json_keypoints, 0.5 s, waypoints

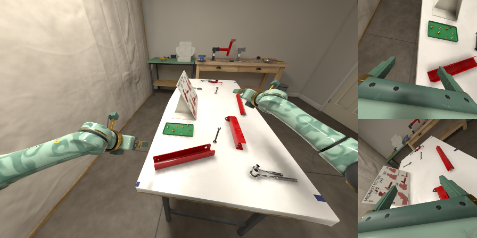R 779 -355 260, 95 -3 -32, -17 -90 -41, 110. L 544 199 150, 66 -14 -74, -20 -98 1, 110. Base. Head 0 35. Camera 179 0 531, 82 0 -57, 0 -100 0
{"right": {"points": [665.3, -351.2, 298.4, 789.8, -296.5, 286.7, 768.2, -413.2, 233.7]}, "left": {"points": [465.0, 215.5, 239.3, 530.9, 135.1, 150.9, 556.3, 262.6, 149.5]}, "base": [0.0, 0.0, 0.000], "head": [0.001, 0.612]}

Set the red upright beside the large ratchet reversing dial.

{"right": {"points": [681.5, -358.9, 237.6, 772.8, -310.6, 148.4, 749.1, -438.4, 149.6]}, "left": {"points": [464.8, 215.7, 239.4, 530.7, 135.2, 151.0, 556.2, 262.6, 149.5]}}
